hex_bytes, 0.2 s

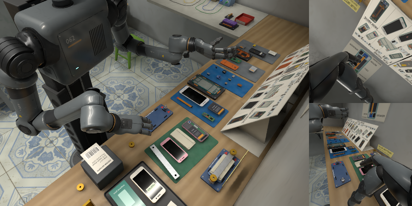R -67 662 474, 1 88 47, 100 0 -3, 96, tips 17 -13 122, 29 106 123, 6 107 125, -18 107 121. L 325 501 783, 94 -21 27, -28 -4 96, 96, tips 17 13 122, 29 -106 123, 6 -107 125, -18 -107 121. Base. Camera 819, 1 75 66, 100 -2 0

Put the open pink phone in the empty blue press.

800800800800800800000800800800800800800800800800800800800A7773273B6D1C68491000800800800800800800800800800800800800800800800
